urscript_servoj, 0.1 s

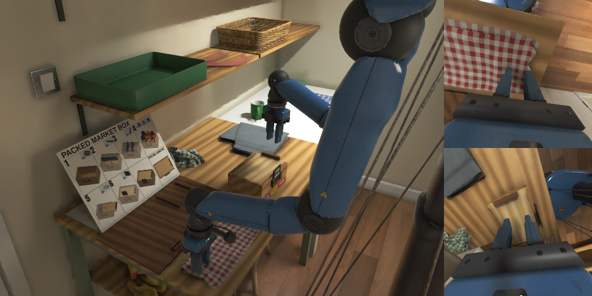R joints 16 4 105 0 -109 -90, 438 -319 206, 0 0 -100, -96 28 0, 30. L joints 0 0 78 0 -79 0, 422 213 35, 0 0 -100, 1 100 0, 28. Torso joints 837. Base. Camera 6 806 815, 44 -75 -48, -86 -51 0
servoj([0.2821, 0.0633, 1.8400, 0.0028, -1.9033, -1.5700]) # right
rq_move(175) # right
servoj([-0.0060, 0.0049, 1.3634, 0.0032, -1.3718, -0.0059]) # left
rq_move(179) # left
set_torso([0.837])
set_base([0.000, 0.000, 0.0000])

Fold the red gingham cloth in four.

servoj([0.0002, 0.0150, 1.3178, 0.0029, -1.3362, -0.0113]) # left
set_base([0.000, 0.000, -0.0006])
